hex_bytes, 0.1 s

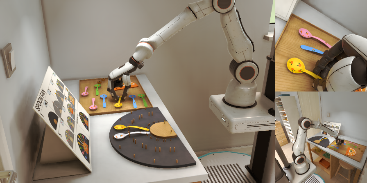R -106 600 1337, -1 100 0, -100 -1 9, 8, tips 21 50 177, 34 79 178, 9 81 178, -14 57 93, -30 55 84. Base. Camera 627, -1 39 92, 100 2 0

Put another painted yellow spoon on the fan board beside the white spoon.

800800800800800800FFF8008008008017F47F88017F47EF8008008007FF8117F9800800800
